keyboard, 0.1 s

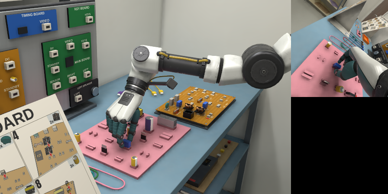R -41 457 742, -2 100 -3, -54 -4 -84, 12, tips 15 28 124, 15 66 125, 6 43 74, -10 40 66, -21 40 59. Base. Camera 489, 1 40 92, 100 -3 0

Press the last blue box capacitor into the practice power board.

> d1
